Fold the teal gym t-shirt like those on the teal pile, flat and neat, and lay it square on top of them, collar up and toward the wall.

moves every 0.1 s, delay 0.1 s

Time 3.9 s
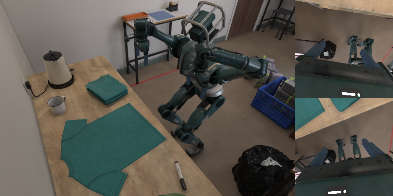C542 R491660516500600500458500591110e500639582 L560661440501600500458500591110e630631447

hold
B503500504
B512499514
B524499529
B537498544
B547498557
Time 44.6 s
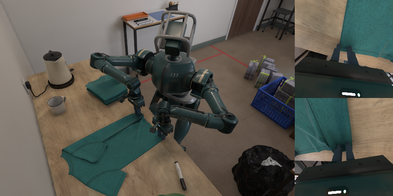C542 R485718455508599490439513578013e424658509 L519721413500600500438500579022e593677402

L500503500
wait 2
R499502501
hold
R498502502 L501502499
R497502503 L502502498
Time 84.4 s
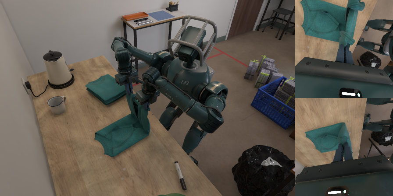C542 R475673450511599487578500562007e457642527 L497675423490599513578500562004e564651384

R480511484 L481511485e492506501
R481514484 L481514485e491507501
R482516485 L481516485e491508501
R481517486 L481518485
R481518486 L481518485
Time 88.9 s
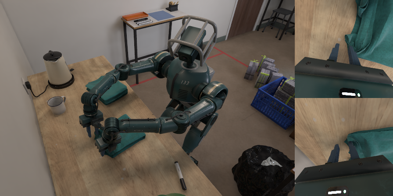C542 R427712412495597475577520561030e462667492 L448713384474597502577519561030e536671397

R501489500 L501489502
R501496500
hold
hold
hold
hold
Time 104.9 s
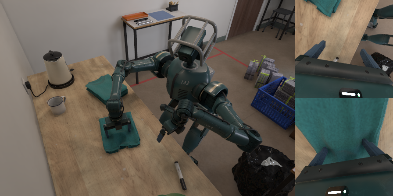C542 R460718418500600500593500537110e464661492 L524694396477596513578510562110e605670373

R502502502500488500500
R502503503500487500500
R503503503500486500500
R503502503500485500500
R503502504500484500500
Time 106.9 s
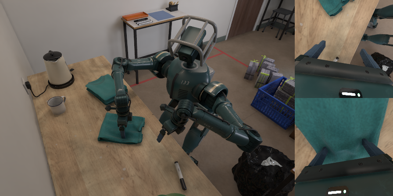C542 R468718426500600500503500600110e458661500 L524694396477596513578510562110e605670373

R507502508500485499500
R507503508501486500500
R508503509501486500500
R509502509500487500500
R509502510500487499500
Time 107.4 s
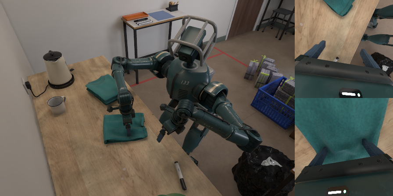C542 R472718430499600500477500597110e456662503 L524694396477596513578510562110e605670373

R510502510500487499500
R510502511501488499500
R510502511501489500500
R510502511500490500500
R510502511500492499500
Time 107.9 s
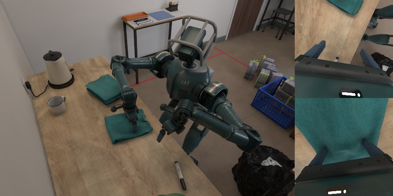C542 R476718435500600500457500590110e455662506 L524694396477596513578510562110e605670373

R510502511500494499500
R510502511501496499500
R510502511
R510502511500499500500
R510502511
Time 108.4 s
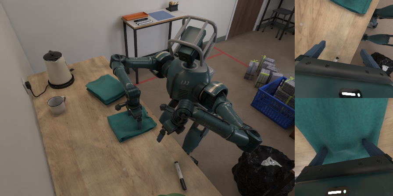C542 R481718440500600500449500586110e453661509 L524694396477596513578510562110e605670373

R510502511
R510502510
R510502510501500499500e499496505
R510502510
R510502510
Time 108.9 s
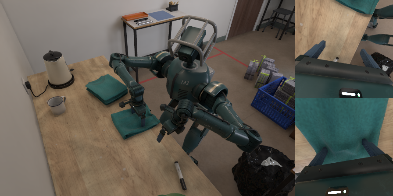C542 R486718445499600500448500586110e453660512 L524694396477596513578510562110e605670373

R509502510
R509502510
R509502510
R509502510
R508502509
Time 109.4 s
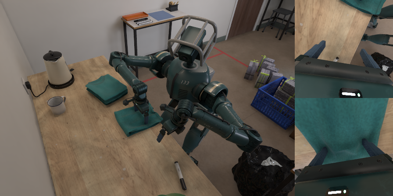C542 R490718449500600500448500586110e452659514 L524694396477596513578510562110e605670373

R508502509
R508501508
R508501508
R507502508
R507502507
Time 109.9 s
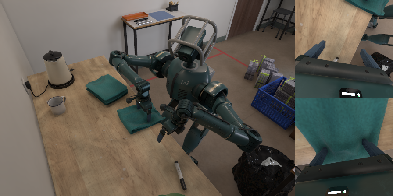C542 R494718453500600500448500586110e452658515 L524694396477596513578510562110e605670373

R506501507
R506501507
R505502506
R504502504
hold
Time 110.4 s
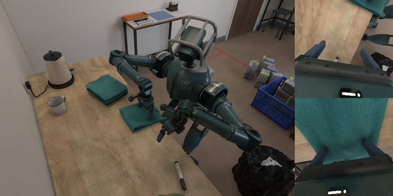C542 R497718456500600500448500586110e452658516 L524694396477596513578510562110e605670373

R501501501
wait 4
L500499500
R500497501e500494501 L500495500e501493500
R500489501e500486501 L500488500e501485500
R501481501e500479500 L500480500e500478500
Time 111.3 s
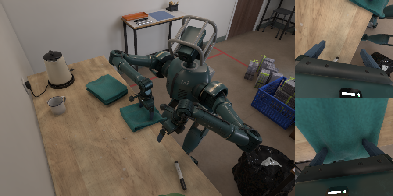C542 R497717457500600500448500586110e452657516 L524693396477596513578510562110e605669373

R501475500e500476500 L500474500e499475500
R500470500e501473501 L500470500e498474500
R500473500e501475501 L500474500e499476500
R500476500e500478501 L500477500e499478500
R500480499e500480500 L500481500e500479500
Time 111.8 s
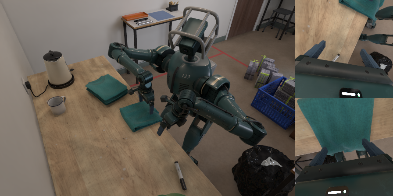C542 R497704457500600500448500586110e452645517 L524680396477596513578510562110e604657373

R500481499e500480500 L500481500e500480500
R500482500e500481500 L500481500e500481500
R500482500e499482500 L500482500e500481500
R500488500e499484499 L500489500e502484500
hold
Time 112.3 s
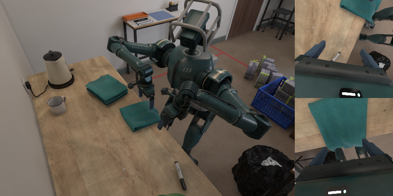C542 R497694457500600500448500586110e452635516 L524670396477596513578510562110e604646373

hold
L500500500
hold
hold
B498500500
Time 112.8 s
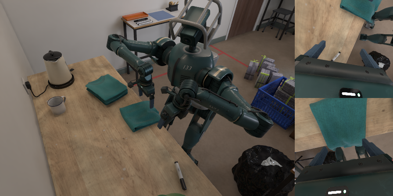C542 R497693457500600500448500586110e452633516 L524669396477596513578510562110e605644373

B491501498
B479502495
B465503491
B453504488
B444506486
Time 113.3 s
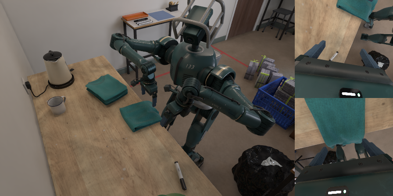C542 R503693462500600500449500586110e459633522 L529669401477596514579510561110e610644377

B438507485
B435507484
B434506484
B435506485
B440506486
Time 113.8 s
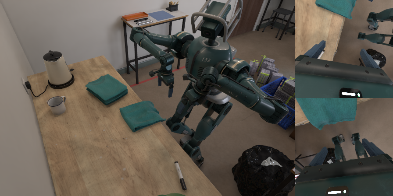C542 R528693482500600500454500589110e487632544 L551669420478596515582510557110e630644391

B447505487
B457504489
B468503492
B481502495
B492501498
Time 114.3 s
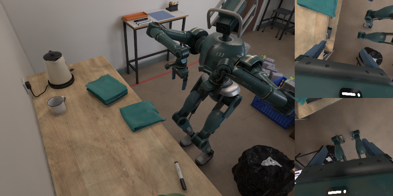C542 R550693498500600500458500591110e511632561 L570669435478596515584511553110e647644402

hold
hold
hold
hold
hold
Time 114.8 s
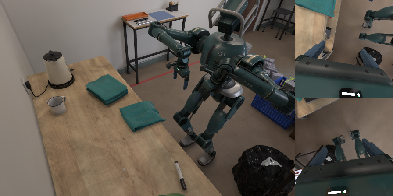C542 R551693499500600500458500591110e513632563 L571669435478596516584510553110e648644403

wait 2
R502501499500500499500
R504502498499501497500
R508504496497503495500
R513505493496505493500e498505501
R517506491496506490500e498506500
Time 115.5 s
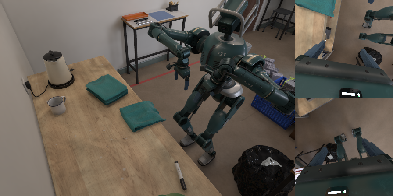C542 R553694498505600498461504592110e512634563 L571669435478596516584510553110e648644403

R521506489495508487500e498507500
R524506487494509484500e497510501
R528505485494511482500e497512500
R531503482494513479500e496515501
R532500480494515477500e496517501
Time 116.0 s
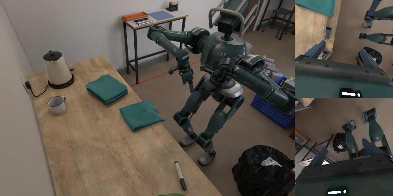C542 R566697491530594486480521596110e511638563 L571669435478596516584510553110e648644403

R532496479494518474500e496518503
R531492477494520472500e496519504
R529488475495521470500e496521504
R525484473496522468500e497521503
R519481472497524466500e497523505
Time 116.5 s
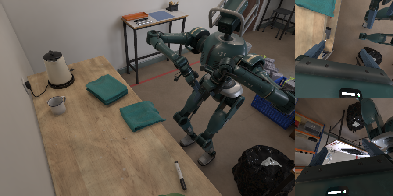C542 R582694479562569462525529592110e509647563 L571669435478596516584510553110e648644403

R511479471498526465500e498525505
R503478471500527463500e498525506
R494478471501527462500
R485480472501528461500
R476484475501529462500
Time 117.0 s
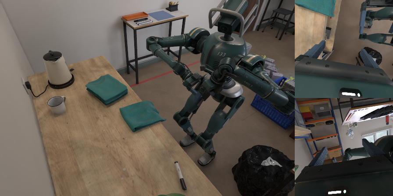C542 R584683464567525430573496568110e508659566 L571669435478596516584510553110e648644403

R467489478502529461500
R460494482502529462500e502525508
R453502487503530462500e503522507
R450508493502530464500e503519507
R448517500502530465500e505523508
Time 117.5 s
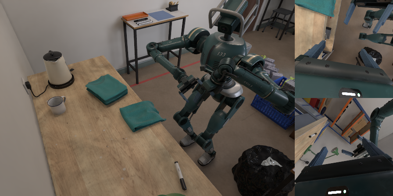C542 R565680455527494404575439525110e509672569 L571669435478596516584510553110e648644403

R448522506502529467500e505522508
R450527512502529469500e506522508
R453531518502529472500e506520507
R457534523501528475500e506518507
R462535527501527478500e506516506
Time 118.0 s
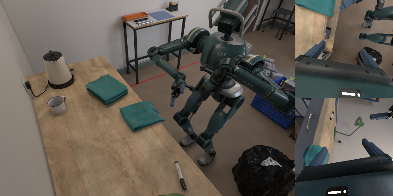C542 R539693460472498404534406493110e512683574 L571669435478596516584510553110e648644403

R466535531501526480500e506515506
R472533533502525482500e506514506
R477531533502523485500e506514506
R481528531501521487500e506512504
R485525530501518490500e505510504
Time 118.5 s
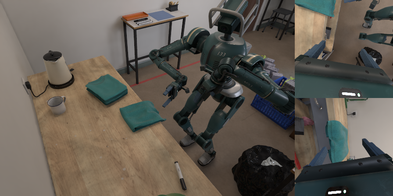C542 R524710476436515425496401484110e515690577 L571669435478596516584510553110e648644403

R489521527501516492500e504508504
R492517524502513493500e504507503
R494513519501511495500e503505502
R496510514501508496500e502504502
R498507509501505498500e502503501
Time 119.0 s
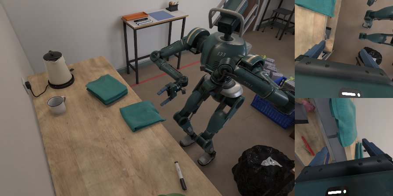C542 R519720489422525442479403486110e517694580 L571669435478596516584510553110e648644403

R499503505e501501500
R500500501500501500500
R500500500
hold
hold
L497505502498500502500
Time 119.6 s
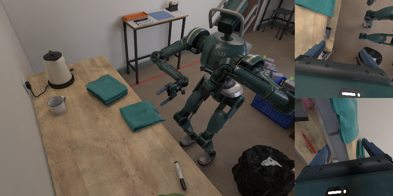C542 R518721491421527445477404486110e518695580 L571669435478596516584510553110e648644403

L494509503497499504500
L492513505495499506500
L491515506494499507500
L489518507493499508500
L488519507493499509500
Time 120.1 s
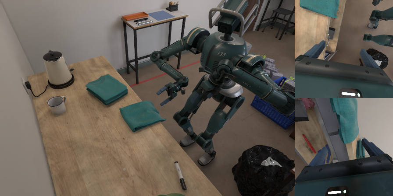C542 R518721491421527445477404486110e518695580 L568674437471595509583520553110e649646403

L486521508492498510500
L485523509491498511500
L484524510491499511500
L484525510490499512500
L484526511490498513500
